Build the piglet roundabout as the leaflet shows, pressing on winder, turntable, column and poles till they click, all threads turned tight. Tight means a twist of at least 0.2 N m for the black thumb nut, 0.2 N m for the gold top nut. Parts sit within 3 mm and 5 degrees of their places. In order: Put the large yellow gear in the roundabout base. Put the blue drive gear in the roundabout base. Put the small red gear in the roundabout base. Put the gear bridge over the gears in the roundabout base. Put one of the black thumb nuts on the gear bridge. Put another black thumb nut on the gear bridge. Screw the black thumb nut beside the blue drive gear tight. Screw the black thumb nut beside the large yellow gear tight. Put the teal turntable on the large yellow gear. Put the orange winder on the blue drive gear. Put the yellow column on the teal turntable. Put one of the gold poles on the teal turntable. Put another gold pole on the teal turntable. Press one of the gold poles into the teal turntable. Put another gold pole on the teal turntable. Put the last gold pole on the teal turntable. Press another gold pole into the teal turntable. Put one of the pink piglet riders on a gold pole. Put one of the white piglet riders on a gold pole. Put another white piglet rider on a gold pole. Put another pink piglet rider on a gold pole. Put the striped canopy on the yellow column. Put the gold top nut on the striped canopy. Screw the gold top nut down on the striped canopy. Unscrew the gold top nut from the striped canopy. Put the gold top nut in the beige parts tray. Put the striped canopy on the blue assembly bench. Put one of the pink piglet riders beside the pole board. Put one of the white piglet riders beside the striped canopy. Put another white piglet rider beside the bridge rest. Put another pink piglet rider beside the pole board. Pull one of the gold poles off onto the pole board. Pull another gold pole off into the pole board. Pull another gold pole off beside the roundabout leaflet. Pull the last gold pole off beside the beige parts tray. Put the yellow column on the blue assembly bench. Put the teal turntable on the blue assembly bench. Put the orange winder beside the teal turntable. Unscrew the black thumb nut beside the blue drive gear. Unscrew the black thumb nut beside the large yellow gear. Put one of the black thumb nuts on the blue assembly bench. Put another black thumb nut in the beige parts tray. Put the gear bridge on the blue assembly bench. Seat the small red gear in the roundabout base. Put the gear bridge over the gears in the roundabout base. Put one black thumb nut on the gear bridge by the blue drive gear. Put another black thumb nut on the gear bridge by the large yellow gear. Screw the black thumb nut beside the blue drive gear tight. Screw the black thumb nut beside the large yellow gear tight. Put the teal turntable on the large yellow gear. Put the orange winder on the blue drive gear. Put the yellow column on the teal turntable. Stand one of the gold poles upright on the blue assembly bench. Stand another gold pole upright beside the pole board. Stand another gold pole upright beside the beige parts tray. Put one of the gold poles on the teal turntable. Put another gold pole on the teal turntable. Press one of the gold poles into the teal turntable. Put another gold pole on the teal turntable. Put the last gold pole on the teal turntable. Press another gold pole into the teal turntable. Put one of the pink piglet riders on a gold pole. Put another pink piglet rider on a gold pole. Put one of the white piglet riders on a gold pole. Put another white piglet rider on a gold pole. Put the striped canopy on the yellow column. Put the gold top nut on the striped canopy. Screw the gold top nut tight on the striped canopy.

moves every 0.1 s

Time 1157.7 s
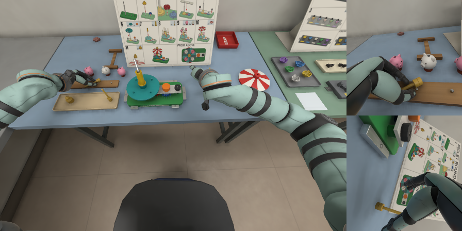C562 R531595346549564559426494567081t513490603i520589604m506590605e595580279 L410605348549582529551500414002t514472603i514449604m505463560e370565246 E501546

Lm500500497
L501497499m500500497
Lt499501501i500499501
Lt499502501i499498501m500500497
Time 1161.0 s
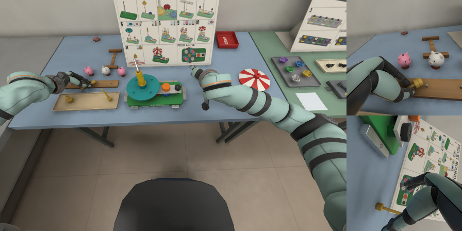C562 R531595346549564559426494567081t513490603i520589604m506590605e595580279 L405605345549582529551500414001t513471604i513451606m505463558e368562242 E501546

Lt499510500i499490500
hold
Lt500503500m500500502
Lt500501500
Lm500500502
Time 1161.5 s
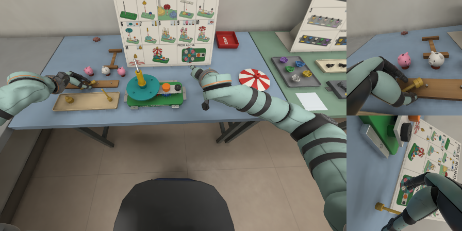C562 R531595346549564559426494567081t513490603i520589604m506590605e595580279 L405605345549582529551500414015t513480605i513441606m505464562e368562242 E501546

hold
Lm500500501
hold
hold
hold
hold
Li500500499
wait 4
L501496499501500498500i500500501
L503495500502500497500
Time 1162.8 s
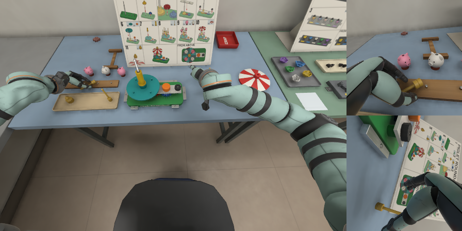C562 R531595346549564559426494567081t513490603i520589604m506590605e595580279 L405604345551581530551500414015t513480605i513441605m505464562e368562242 E501546

L505496502504499494500
L507497502506498492500
L506497502506498492500
L505498501504498494500
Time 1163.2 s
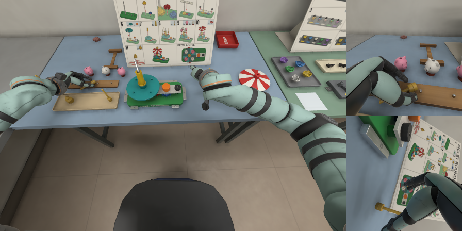C562 R531595346549564559426494567081t513490603i520589604m506590605e595580279 L408603347558572537553500415015t513480605i513441606m505464562e369566241 E501546

L504498501502499497500
hold
hold
hold
L501500499
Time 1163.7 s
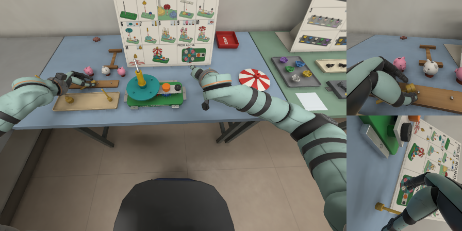C562 R531595346549564559426494567081t513490603i520589604m506590605e595580279 L408603347559571538554500416015t513480605i513441606m505464562e369568240 E501546

L502502499
L502502500
L502502500
hold
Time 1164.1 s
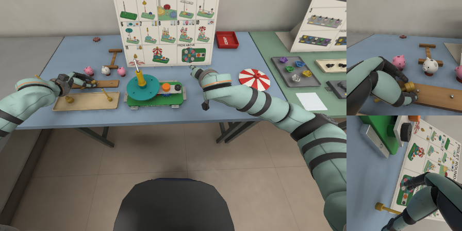C562 R531595346549564559426494567081t513490603i520589604m506590605e595580279 L409605347559571538554500416015t513480604i513441606m505464562e370569241 E501546

hold
hold
Li500500499
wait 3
L501498500
Lt498501500
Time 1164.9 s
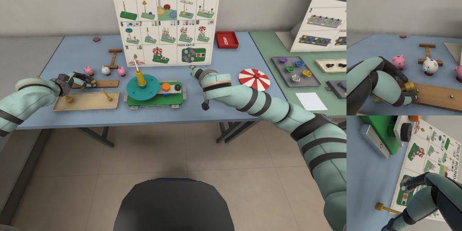C562 R531595346549564559426494567081t513490603i520589604m506590605e595580279 L409605348559571538554500416015t513480604i513441605m505464562e370569241 E501546

Lt499498500i500501500
Lt499495500i500503501
hold
Lt500495500i500504500
Lt499495500i500506500
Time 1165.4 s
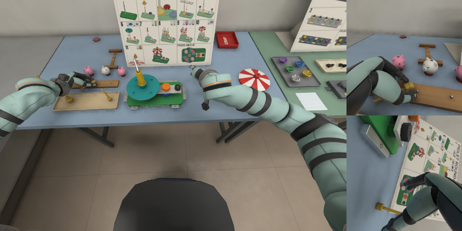C562 R531595346549564559426494567081t513490603i520589604m506590605e595580279 L409605348559571538554500416010t513476605i513444606m505464562e370569241 E501546

Lt499495500i500506500
Lt499495500i500505500
Lt499498500
Lt500495498i501506498
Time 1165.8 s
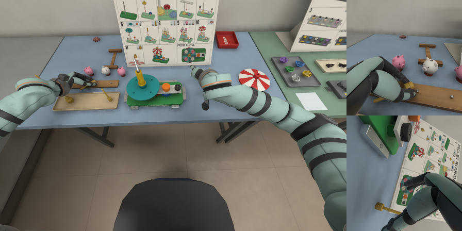C562 R531595346549564559426494567081t513490603i520589604m506590605e595580279 L409605348559571538554500416005t513473605i513448606m505464562e370569241 E501546

Lt500491497i501510497m500500498
L501497499t500490496i501511496m500500497
L499488498499500502500t500493498i501507498
L497479497497500505500t500496499i501504499m500500497
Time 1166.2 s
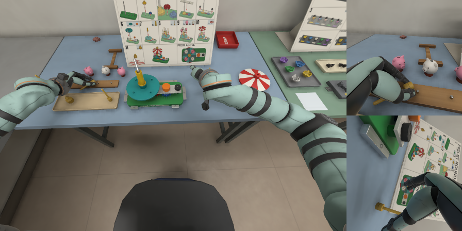C562 R531595346549564559426494567081t513490603i520589604m506590605e595580279 L409603347558572537554500416004t513473604i513449605m505463560e370568241 E501546

L493481494494500509500
L489487493491500513500m500500498
L488490493490500516500
L488491492490500516500t500494498i500505498m500500499
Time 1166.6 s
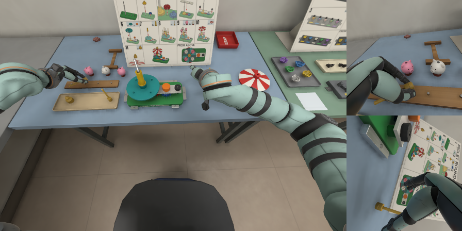C562 R531595346549564559426494567081t513490603i520589604m506590605e595580279 L404598345544585528554500416004t513473605i513449606m505463557e368557244 E501546

L487491492489500516500t501493498i501506498m500500499
L487491493489500516500t501494498i501505498m500500498
L488492493489500516500t501493498i501506498
L488493493490500516500i501507498
